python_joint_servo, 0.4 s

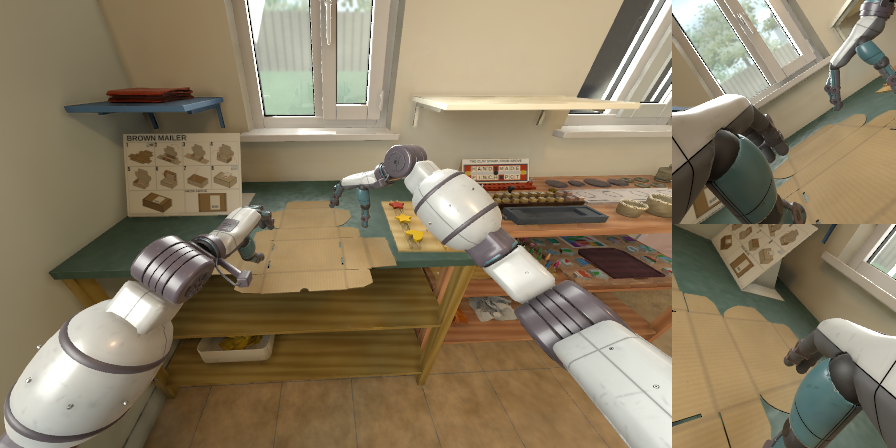R joints 96 28 -40 82 66 -69 -9, 931 -83 65, 10 16 -98, 70 69 18, 116, tips 22 -10 152, 30 126 155, 6 126 154. L joints 60 36 -20 129 16 -63 31, 768 159 82, 59 -14 -79, -77 18 -61, 65, tips 21 -15 153, 30 -100 154, 6 -101 155. Torso joints 274. Base. Head -3 33. Camera 269 -5 444, 84 -4 -54, -5 -100 0
right.servo_j([1.679, 0.485, -0.705, 1.429, 1.144, -1.211, -0.165])
right.gripper.move(0.116)
right.move_thumb(0.022, -0.010, 0.152)
right.move_index(0.030, 0.126, 0.155)
right.move_middle(0.006, 0.126, 0.154)
left.servo_j([1.049, 0.627, -0.355, 2.251, 0.282, -1.092, 0.540])
left.gripper.move(0.065)
left.move_thumb(0.021, -0.015, 0.153)
left.move_index(0.030, -0.100, 0.154)
left.move_middle(0.006, -0.101, 0.155)
torso.move(0.274)
base.move(0.000, 0.000, 0.000)
head.move(-0.053, 0.568)

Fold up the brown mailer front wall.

right.servo_j([1.799, 0.359, -0.727, 1.106, 1.443, -1.450, -0.619])
right.move_thumb(0.022, -0.010, 0.153)
right.move_middle(0.006, 0.126, 0.155)
left.servo_j([0.795, 0.563, -0.376, 2.473, -0.020, -0.975, 0.600])
left.move_middle(0.006, -0.101, 0.154)
head.move(-0.052, 0.570)
